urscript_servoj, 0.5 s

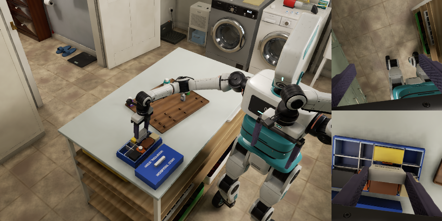R joints 48 59 -32 78 -121 104 83, 486 -518 121, 2 -10 -99, -98 -18 0, 72. L joints 154 22 -126 79 -34 100 -138, 412 156 483, 0 0 -100, 0 -100 0, 128. Torso joints 387. Base. Camera 1139 378 1259, -51 -55 -66, -74 67 1
servoj([0.8413, 1.0287, -0.5622, 1.3598, -2.1075, 1.8081, 1.4539]) # right
rq_move(112) # right
servoj([2.6961, 0.3861, -2.2074, 1.3747, -0.5911, 1.7508, -2.4086]) # left
rq_move(0) # left
set_torso([0.387])
set_base([0.000, 0.000, 0.0000])

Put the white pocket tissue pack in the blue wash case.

servoj([0.8186, 1.0269, -0.5661, 1.3515, -2.1105, 1.7784, 1.4511]) # right
rq_move(131) # right
